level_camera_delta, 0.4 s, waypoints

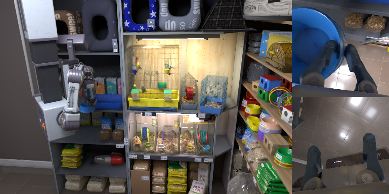R -397 536 1547, 0 100 0, 55 0 -84, 72. L -472 751 1895, -8 80 59, 96 22 -16, 14. Base. Camera 894, -1 34 94, 100 2 0

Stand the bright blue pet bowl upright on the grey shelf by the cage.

R501500500500500500500 L501500499500500500495 B445555582
